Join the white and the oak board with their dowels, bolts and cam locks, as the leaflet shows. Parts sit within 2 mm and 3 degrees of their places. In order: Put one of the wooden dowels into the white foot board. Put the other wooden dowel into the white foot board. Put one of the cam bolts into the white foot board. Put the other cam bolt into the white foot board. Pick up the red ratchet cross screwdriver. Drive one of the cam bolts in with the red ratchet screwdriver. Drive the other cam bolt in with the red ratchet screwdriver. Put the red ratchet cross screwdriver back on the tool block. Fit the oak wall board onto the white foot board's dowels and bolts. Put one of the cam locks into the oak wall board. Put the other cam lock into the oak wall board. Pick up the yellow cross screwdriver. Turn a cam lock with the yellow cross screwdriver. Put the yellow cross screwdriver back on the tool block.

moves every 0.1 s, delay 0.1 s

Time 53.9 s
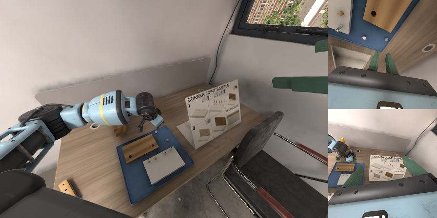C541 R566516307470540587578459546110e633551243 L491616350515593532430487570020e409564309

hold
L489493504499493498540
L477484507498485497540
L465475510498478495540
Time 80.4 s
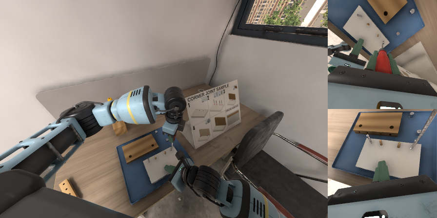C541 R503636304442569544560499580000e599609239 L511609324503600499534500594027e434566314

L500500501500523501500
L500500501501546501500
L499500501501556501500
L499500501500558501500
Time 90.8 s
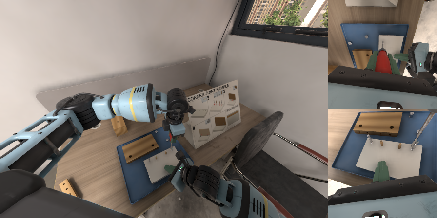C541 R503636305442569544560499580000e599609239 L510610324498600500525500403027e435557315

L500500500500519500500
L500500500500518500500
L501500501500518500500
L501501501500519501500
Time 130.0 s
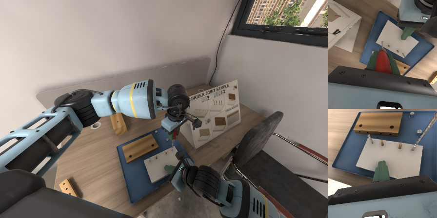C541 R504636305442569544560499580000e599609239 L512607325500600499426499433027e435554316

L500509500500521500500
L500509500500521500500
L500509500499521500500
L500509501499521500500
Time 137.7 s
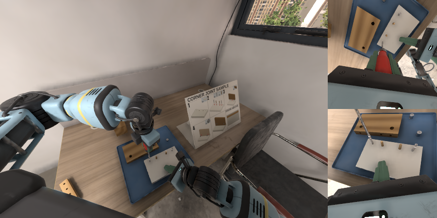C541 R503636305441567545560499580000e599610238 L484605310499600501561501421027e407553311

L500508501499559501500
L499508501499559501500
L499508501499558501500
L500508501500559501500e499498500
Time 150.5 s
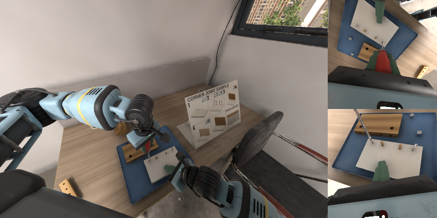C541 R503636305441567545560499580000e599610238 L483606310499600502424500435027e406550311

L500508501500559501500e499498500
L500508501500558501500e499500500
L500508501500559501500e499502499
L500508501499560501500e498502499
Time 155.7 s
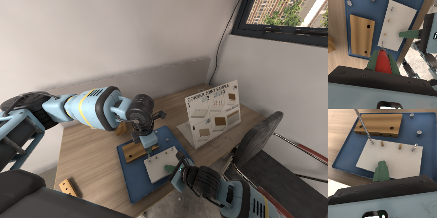C541 R503636305441567545560499580000e599610238 L484606310499600501540501408027e407553311

L500509501500556501500e499499500
L500509501500536501500
hold
hold
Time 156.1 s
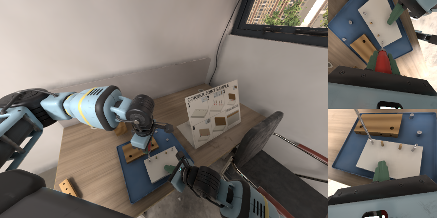C541 R503636305441567545560499580000e599610238 L484606310498600501468501405027e407550311

hold
L499509502500510500500
L499509502499518500500
L499509502499521500500
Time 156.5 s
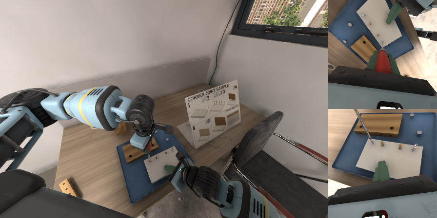C541 R503636305441567545560499580000e599610238 L484606310498600502462501408027e407550311

L499509501500521500500
L500509501500521500500
L500509501500521500500
L500509501500521500500
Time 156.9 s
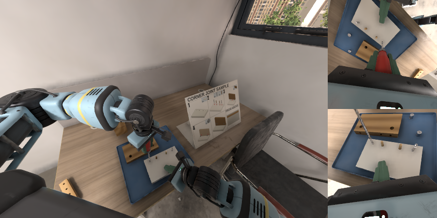C541 R503636305441567545560499580000e599610238 L483606310499600501437500422027e407550311

L500509501500521500500
L500509501500521500500
L500509502500521500500e499500499
L500509502500521500500e499500499
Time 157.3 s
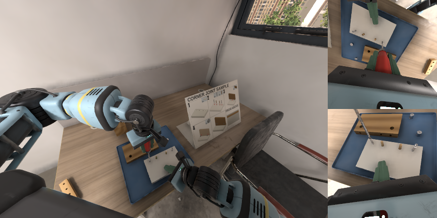C541 R503636305442567545560499580000e599610238 L484606310499600502417500444027e407550311

L500509501500520500500e499501500
R500501501500500500500 L499500500499494500500
hold
hold
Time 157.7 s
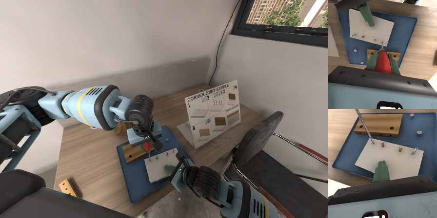C541 R503636304441567545560499580000e599610238 L484606310500600502411501455027e406549311

L500501500500500501500
hold
R500496500 L499496500
R500484500 L499484500
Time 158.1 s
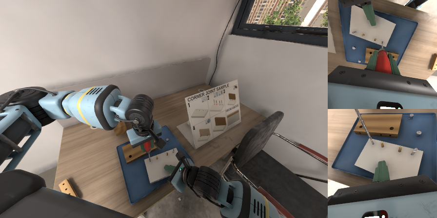C541 R503636305441567545560499580000e599610238 L484606310499600501413500452027e407549311

R501476500498501497500 L495476505502500500500
R502480500494502490500 L486479516505500499500
R504490500491504482500 L475487528508500498500
R505499499488506476500 L465491540512500497500
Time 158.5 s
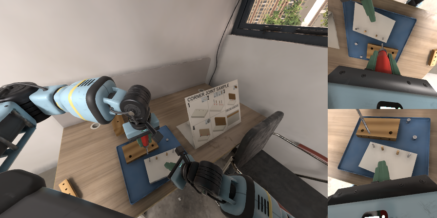C541 R504628305447573543561498579000e597607244 L480598313499600505413502452027e403545309

R505503498487506475500e470484538 L459493546513500498500
R505502498490505479500e475482532 L457494547511500498500
R504502498493503486500e484484523 L457494546507500499500
R502502499496502493500 L456495546502500500500
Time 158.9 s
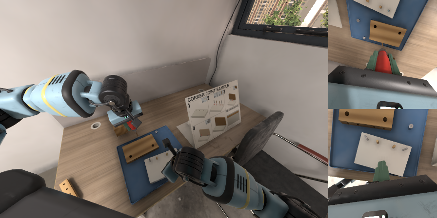C541 R506628304478592532565489575000e586601259 L464595332503598522413513453027e388544300

L456494545497499501500
L456495542492499502500
L457495540488500502500
L459495538487500502500
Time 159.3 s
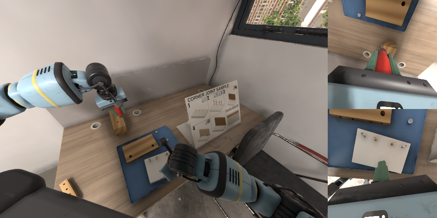C541 R507628304485594530566488574000e584599262 L444593352502598518413511452027e382544295

L467497532489500502500
L479503521493500502500e515496512
L490507510496500502500
hold
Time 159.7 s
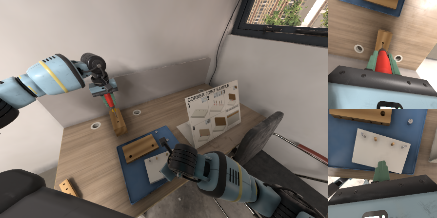C541 R506628304484594529566488574000e584599262 L430592366500600501413501451027e388542300

L500501500
hold
hold
hold
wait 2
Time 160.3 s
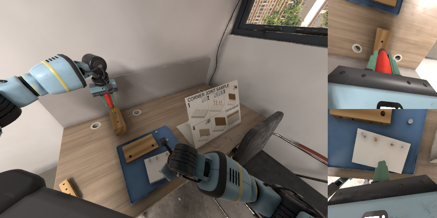C541 R506628304484594530566488574000e584599262 L429593367499600500413499451027e388542301

L500510500
L500519500500500499500
L500519501
L500514501
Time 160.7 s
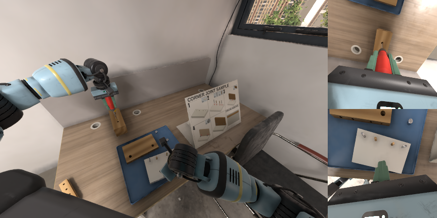C541 R506628304484594529566488574000e584599262 L428599367500600500413500451027e388544301

L500513500
L500511500501500500500
L500506500
hold
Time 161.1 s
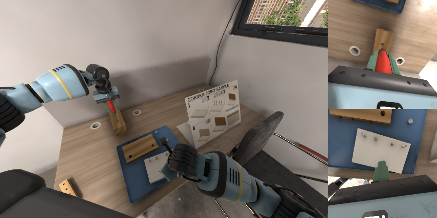C541 R506628304484594529566488574000e584599262 L428604367500600501413500451027e388546301

hold
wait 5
L499511500
L499522500
L500526500
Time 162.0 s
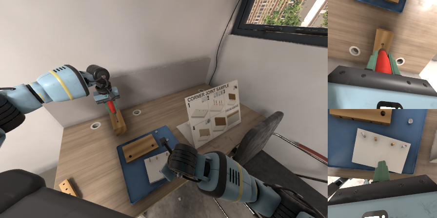C541 R506628304484594530566488574000e584599262 L428606367500600501413500451027e388547301

L500523500
L500518500
L500512500
L500506500
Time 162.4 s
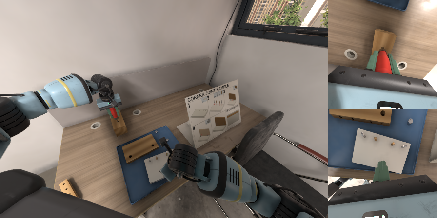C541 R506628304484594529566488574000e584599262 L428616367500600501413500451027e389551301

L500502500
hold
hold
L500500500
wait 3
L500500500500500500528
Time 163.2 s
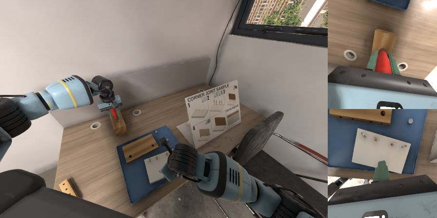C541 R506628304484594529566488574000e584599262 L428617367500600501413500451027e389552301

hold
hold
hold
L500496500
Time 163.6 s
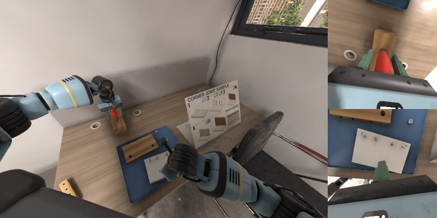C541 R506628304484594529566488574000e584599262 L428617367500600501413500451055e389552301

L500484500
L500471500
L500460499
L500455498500499500500
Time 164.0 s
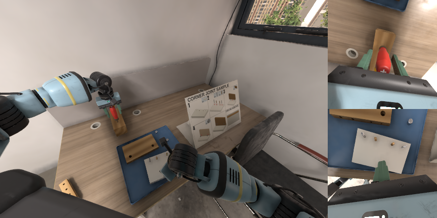C541 R506628304484594529566488574000e584599262 L428610367500600501413500451055e388549300

L502457497501497500500
L507469492503492499540
L514487482508481498540
L519503474511472496540
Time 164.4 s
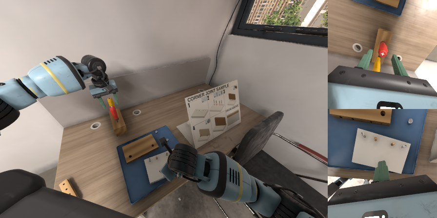C541 R506628304484594529566488574000e584599262 L430593365500600503416502446059e386543299

L523514470512468493537
L525519468511466491500e483506484
L525524467507465488500e487507487
L526529465503463485500e491513490
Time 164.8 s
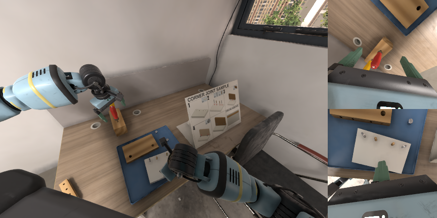C541 R506628304484594529566488574000e584599262 L440597352503598521450520416110e378546292

L527536463497462482500e494519492
L527539464491462480500
L526541465487463480500
L525541466485464481500
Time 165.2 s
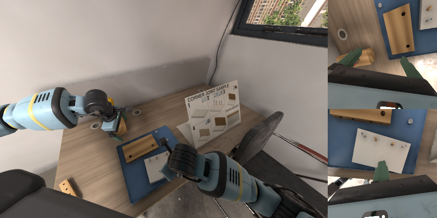C541 R506628304484594529566488574000e584599262 L451612336514596523509522403110e375553288

L520535476488474486500
L513528489494487493500
L507518498498495498500
L502507500
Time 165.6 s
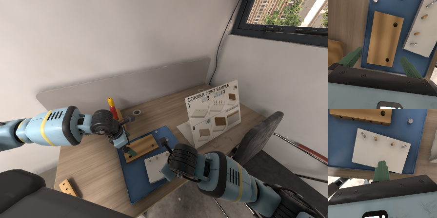C541 R506628304484594529566488574000e584599262 L460627326527595515548500412110e376561287

hold
hold
hold
hold
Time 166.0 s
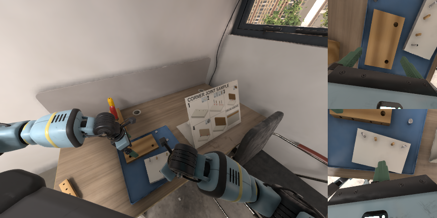C541 R506628304484594529566488574000e584599262 L461629326526595515549500413110e376561288

hold
L504510503
L507520505
L507522504
L505518504
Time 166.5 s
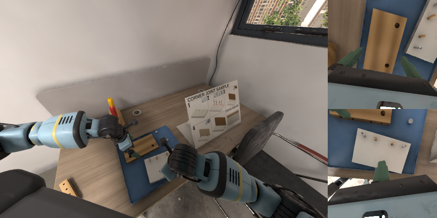C541 R506628304484594529566488574000e584599262 L463635327526595515549500413110e378564289

L504516503
L503515502
L503509501
hold
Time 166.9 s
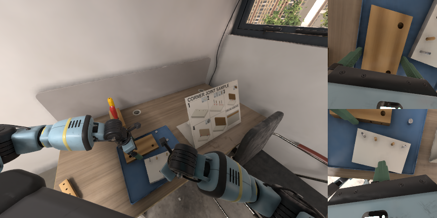C541 R506628304484594529566488574000e584599262 L464641328527595515549500413110e381567290

hold
L499500500500500499460
L500500500500500499460
L500500500500500500460
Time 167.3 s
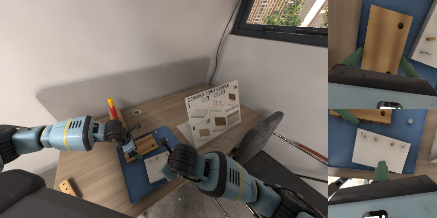C541 R506628304484594529566488574000e584599262 L464642328527595515549499413100e381568290

L500500500500500500490
L500500500500500500490
L500500500500500500490
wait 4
R502490499502489499540 L500487500
R504479498504476498500 L501475499500502500500
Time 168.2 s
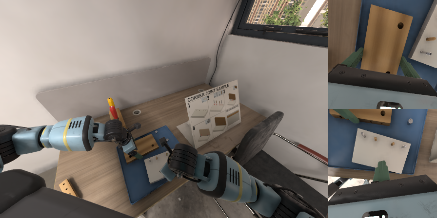C541 R506628303484594529564487576000e584599262 L464641328527595514549499413100e381568290

R505468498507465498500 L507469497501512499500
R506462497509458498500 L513470494501524499500
R507458497511455498500 L519473492501536497500
R507458497513455498500 L523478490502543495500
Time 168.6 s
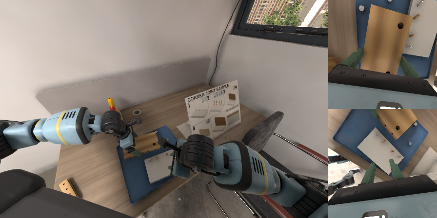C541 R509613302471591528514475596040e593589266 L468628326531595508525500403100e380564291

R506458497515455499500 L524479490504545492500e509494510
R506458497517456499500 L524478489506545490500
R506458497519457500500 L523478489507544487500
R506458497521458501500e519483493 L523477489507544485500
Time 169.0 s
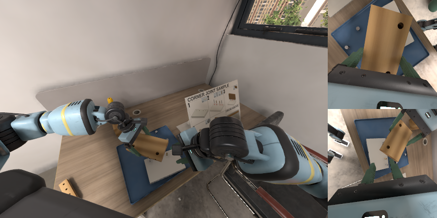C541 R511594301454585525453453575040e605576267 L479619322543590489459508409100e384561296

R505465497520464502500 L523478489508543484500
R502473498517471502500 L524478489510542481500
R496489501511482501500 L523479489511540479500
R492503503505492500500 L523477490512539477500
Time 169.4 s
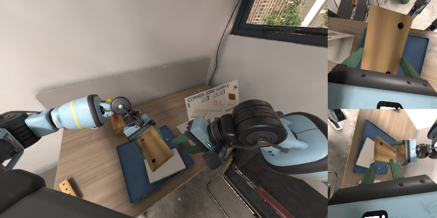C541 R513580300440577521428437529040e611570264 L489609317552580469419535454100e390563299

R493506502501497500500 L523477490512538475500
L522478490512535474500
L518483491510527478500e514508505
L512487494508519483500
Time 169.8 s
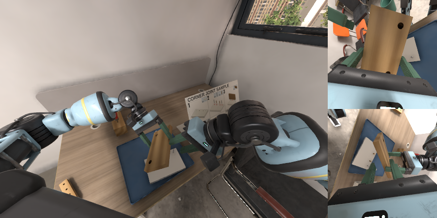C541 R511582301439577520427436524040e610571265 L499600313558566453428569508100e398569302

L506492497504510490500
hold
hold
hold
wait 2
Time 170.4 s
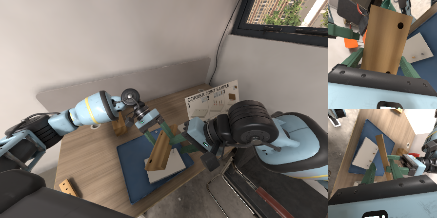C541 R511582301439577520427436524040e610571265 L501597312560561448439576520100e400570303

hold
R493507504500500502500
R485514507500499503500
R482518507
R482518506501499501500
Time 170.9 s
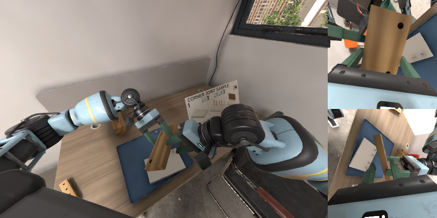C541 R507586303437575519428434524040e608574265 L501597312560562448439576520100e400570303

R482519506
R484518505
R485517504
R488514504
